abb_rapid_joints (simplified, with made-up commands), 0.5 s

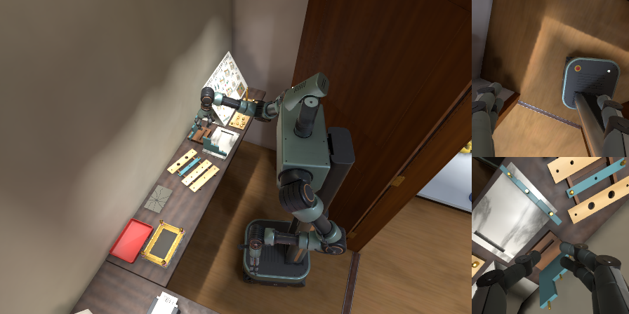R joints 17 33 96 35 -104 -24, 514 -401 178, 14 3 -99, 87 47 14, 25, tips 0 -22 145, 12 21 147, -12 21 147. L joints -43 8 126 1 -83 97, 187 281 7, 0 9 -100, 3 -100 -9, 126, tips 0 75 145, 12 -74 147, -12 -74 147. Torso joints 863. Base. Camera 253 769 1513, 4 -59 -81, -100 -8 1
T_ROB_R: MoveAbsJ [17.3,32.5,96.1,35.1,-104.4,-23.9], v10, fine, tool0;
T_ROB_R: g_MoveTo 25.3;
T_ROB_R: Set_thumb [0.0,-21.7,145.3];
T_ROB_R: Set_index [11.5,20.6,146.7];
T_ROB_R: Set_middle [-11.5,20.8,147.0];
T_ROB_L: MoveAbsJ [-42.6,8.1,125.8,0.7,-83.4,96.9], v10, fine, tool0;
T_ROB_L: g_MoveTo 126.1;
T_ROB_L: Set_thumb [0.0,75.1,145.4];
T_ROB_L: Set_index [11.5,-74.1,146.5];
T_ROB_L: Set_middle [-11.5,-74.1,146.5];
Set_torso [863.1];
Set_base [0.0,0.0,0.0];

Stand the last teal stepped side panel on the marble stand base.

T_ROB_R: MoveAbsJ [29.3,29.6,73.1,25.5,-95.3,2.7], v200, fine, tool0;
T_ROB_R: g_MoveTo 26.1;
T_ROB_R: Set_thumb [0.0,-22.5,145.2];
T_ROB_R: Set_index [11.5,20.7,146.7];
T_ROB_R: Set_middle [-11.5,21.4,147.0];
T_ROB_L: MoveAbsJ [-42.7,8.1,125.8,0.7,-83.3,96.9], v10, fine, tool0;
Set_base [0.1,0.0,0.0];
